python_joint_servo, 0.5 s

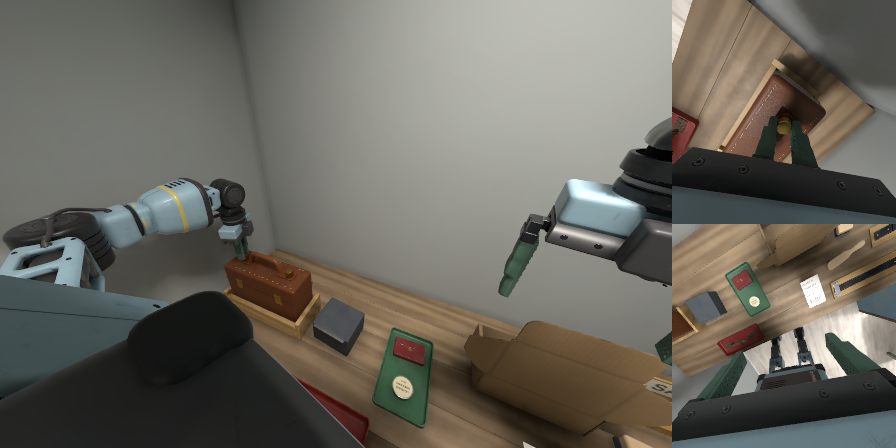R joints 125 20 -81 98 -63 102 -96, 360 -44 469, 0 0 -100, 0 -100 0, 110. L joints 46 87 -40 83 88 -86 121, 354 641 210, 0 1 -100, 81 58 0, 19. Torso joints 510. Base. Camera 94 56 659, 67 53 -51, 62 -78 0
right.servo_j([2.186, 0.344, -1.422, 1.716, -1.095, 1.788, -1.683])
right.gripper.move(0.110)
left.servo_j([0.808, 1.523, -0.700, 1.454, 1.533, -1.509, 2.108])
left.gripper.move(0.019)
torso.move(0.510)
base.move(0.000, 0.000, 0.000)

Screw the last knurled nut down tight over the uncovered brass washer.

left.servo_j([0.786, 1.526, -0.681, 1.455, 1.540, -1.503, 0.971])
left.gripper.move(0.000)
